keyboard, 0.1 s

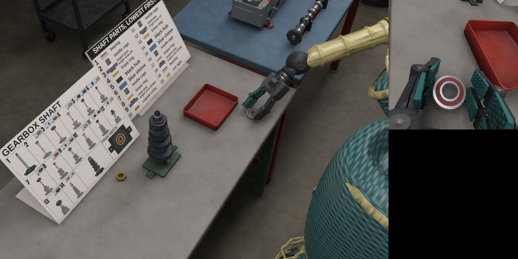R 221 1189 1078, -66 64 -39, -51 0 86, 51. Base. Camera 1223, 0 77 64, 100 0 0

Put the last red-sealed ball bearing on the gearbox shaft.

> r6 x15
